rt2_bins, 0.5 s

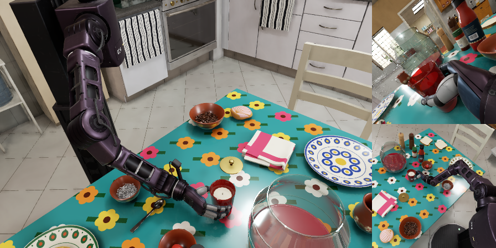R 471 -493 58, 96 22 -18, 22 -98 1, 55, tips 13 6 105, 18 74 106, 3 73 105, -10 73 102, -23 71 92. Camera 417 -933 693, -6 78 -62, 100 2 -8

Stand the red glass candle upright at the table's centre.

0 127 128 129 128 128 128 25 126 85 135 128 155 130 128 148 130 128 141 128 128 137 126
